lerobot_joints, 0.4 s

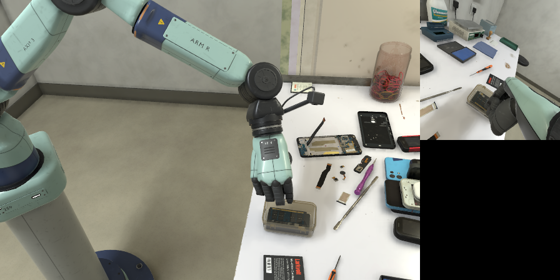R joints -65 55 -18 69 -33 54 117, 512 485 51, 17 14 -98, 79 -62 5, 0, tips 21 44 81, 17 47 124, 6 44 74, -10 40 66, -22 39 60. Camera 879 143 619, -69 34 -63, 51 86 -9
{"j1.pos": -65.2, "j2.pos": 54.8, "j3.pos": -17.9, "j4.pos": 68.7, "j5.pos": -33.2, "j6.pos": 53.8, "j7.pos": 116.9, "grip.pos": 0, "thumb_x.pos": 20.8, "thumb_y.pos": 44.0, "thumb_z.pos": 80.7, "index_x.pos": 17.4, "index_y.pos": 46.6, "index_z.pos": 124.1, "middle_x.pos": 6.1, "middle_y.pos": 43.7, "middle_z.pos": 74.3, "ring_x.pos": -10.2, "ring_y.pos": 40.5, "ring_z.pos": 66.1, "little_x.pos": -22.4, "little_y.pos": 38.7, "little_z.pos": 59.6}

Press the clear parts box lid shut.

{"j1.pos": -65.2, "j2.pos": 55.6, "j3.pos": -17.9, "j4.pos": 68.4, "j5.pos": -33.2, "j6.pos": 53.4, "j7.pos": 117.3, "grip.pos": 0, "thumb_x.pos": 20.7, "thumb_y.pos": 44.2, "thumb_z.pos": 80.7, "index_x.pos": 17.1, "index_y.pos": 47.5, "index_z.pos": 125.0, "middle_x.pos": 5.9, "middle_y.pos": 43.6, "middle_z.pos": 74.7, "ring_x.pos": -10.2, "ring_y.pos": 40.4, "ring_z.pos": 66.8, "little_x.pos": -22.2, "little_y.pos": 38.9, "little_z.pos": 59.9}
